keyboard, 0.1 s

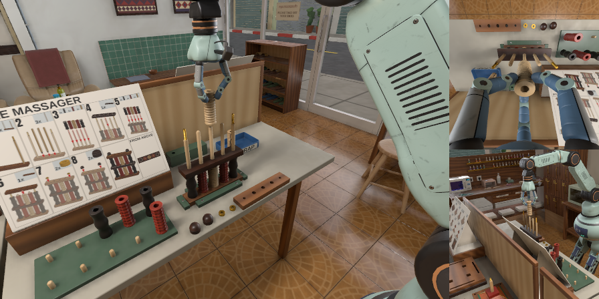R -47 201 610, 0 100 -1, -99 0 -10, 27, tips 0 -21 146, 19 11 146, -19 11 146. Base. Camera 1360, -1 53 85, 100 2 0

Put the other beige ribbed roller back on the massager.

> w1 x15
